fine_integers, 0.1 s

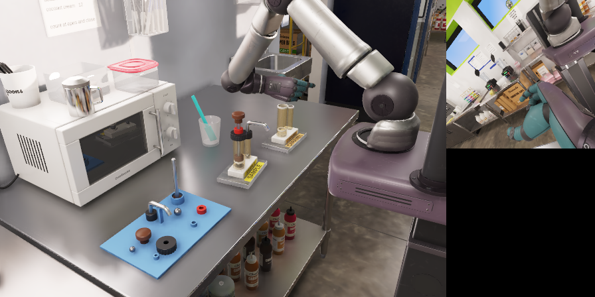R 354 -278 272, -39 -90 -22, -92 39 3, 41, tips 15 6 125, 15 80 125, 6 43 75, -10 40 66, -21 39 60. Base. Camera -24 889 660, 45 -76 -46, -87 -50 -3
35429,-27790,27191,10425,-15456,8030,4072,1524,603,12483,1532,8039,12541,569,4309,7477,-1014,4008,6586,-2123,3887,6009,0,0,0

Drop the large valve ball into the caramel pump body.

39118,-23588,28132,12795,-15018,9252,2842,1524,1603,12483,1532,7539,12540,567,4308,7466,-1025,4015,6584,-2091,3886,5988,0,7,-1
